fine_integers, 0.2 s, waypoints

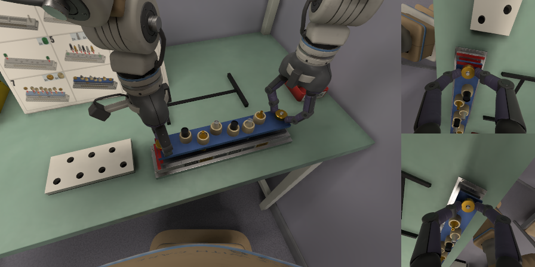R 396 -190 942, 0 1 -100, -76 -65 0, 21, tips 0 -19 145, 0 18 146. L 315 82 942, -6 -3 -100, 88 47 -7, 21, tips 0 19 145, 0 -19 145. Base. Head 0 55. Camera 102 0 1281, 57 0 -82, 0 -100 0
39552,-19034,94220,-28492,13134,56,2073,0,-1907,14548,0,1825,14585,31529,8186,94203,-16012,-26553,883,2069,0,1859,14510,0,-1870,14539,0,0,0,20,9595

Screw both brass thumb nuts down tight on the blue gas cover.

39551,-19030,94239,-19068,24906,39,596,0,-107,13748,0,-774,13487,31490,8058,94218,-26412,-15914,533,564,0,-658,13308,0,1624,12637,0,15,0,100,9473
